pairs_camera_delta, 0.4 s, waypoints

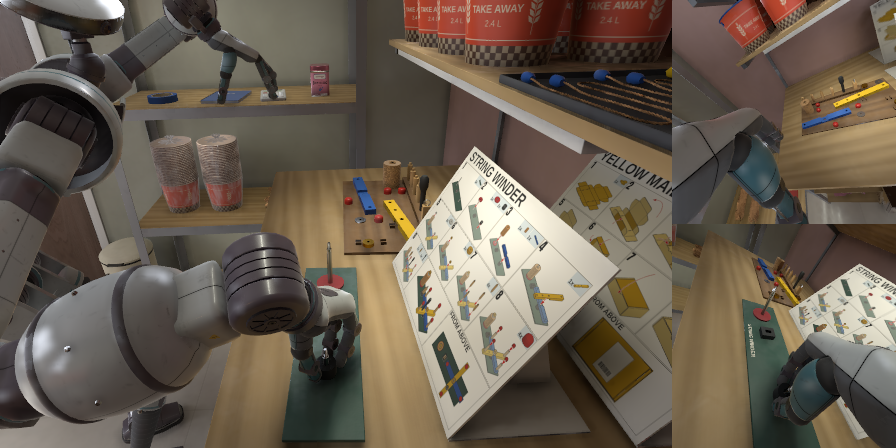R -18 208 616, 2 88 47, 59 -39 71, 22, tips 22 35 154, 30 77 154, 6 77 154. L -243 -354 1111, 2 88 47, -91 21 -35, 119, tips 21 14 152, 30 -130 154, 6 -130 154. Camera 1406, -2 -88 -47

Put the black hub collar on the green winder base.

R: position x=+0 y=+3 z=+2 grip=-15 thumb thumb_x=+0 thumb_y=+14 thumb_z=-3 index index_x=+0 index_y=-7 index_z=-2 middle middle_x=+0 middle_y=-6 middle_z=-2 | L: position x=+0 y=+0 z=+0
